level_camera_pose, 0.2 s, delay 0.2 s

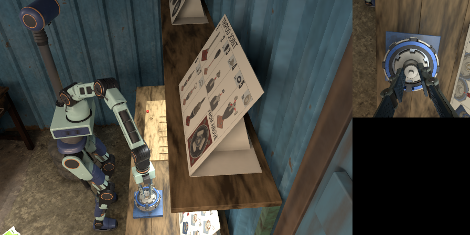R -175 1218 854, 0 100 -1, 92 0 40, 28. Base. Camera 2135, -1 65 76, 100 2 0
R456805463500600499592500540028 B500500500

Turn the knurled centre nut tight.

R456805463500600499600500509016
